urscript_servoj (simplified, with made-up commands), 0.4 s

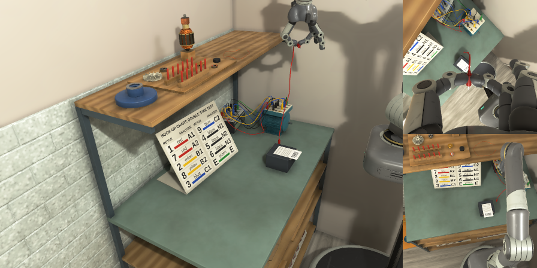R joints -40 0 -52 88 -41 101 100, 508 -143 565, 10 -19 -98, -80 -59 3, 3, tips 0 -15 157, 30 95 176, 0 11 159, -30 95 176. Torso joints 849. Base. Camera 160 1200 910, 47 -73 -49, -86 -51 -6
servoj([-0.6974, -0.0052, -0.9060, 1.5393, -0.7150, 1.7666, 1.7525])
rq_move(251)
set_thumb([0.000, -0.015, 0.157])
set_index([0.030, 0.095, 0.176])
set_middle([0.000, 0.011, 0.159])
set_ring([-0.030, 0.095, 0.176])
set_torso([0.849])
set_base([0.000, 0.000, 0.0000])

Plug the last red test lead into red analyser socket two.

servoj([-0.6995, 0.0080, -0.8960, 1.5496, -0.6945, 1.7438, 1.7781])
rq_move(255)
set_thumb([0.000, -0.002, 0.148])
set_middle([0.000, -0.013, 0.144])
set_ring([-0.030, 0.094, 0.176])
set_base([0.000, 0.000, -0.0003])
